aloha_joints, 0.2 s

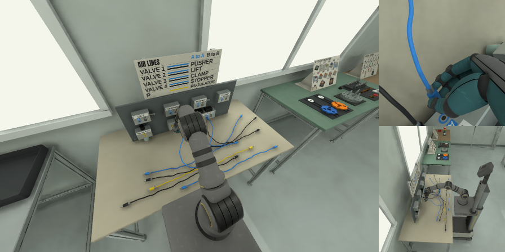R joints -2 50 -14 76 33 44 -129, 600 -55 88, 34 -44 -83, 0 88 -47, 9, tips 12 28 104, 20 50 105, 5 49 104. Torso joints 585. Base. Camera 14 127 759, 64 -28 -72, -40 -92 0
[-0.029, 0.874, -0.240, 1.334, 0.579, 0.766, -2.246, 0.11, 0.012, 0.028, 0.104, 0.020, 0.050, 0.105, 0.005, 0.049, 0.104, 0.585, 0.000, 0.000, 0.000]

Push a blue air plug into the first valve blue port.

[-0.023, 0.902, -0.239, 1.296, 0.578, 0.776, -2.243, 0.00, 0.013, 0.046, 0.098, 0.019, 0.041, 0.102, 0.005, 0.041, 0.101, 0.585, 0.000, 0.000, 0.000]
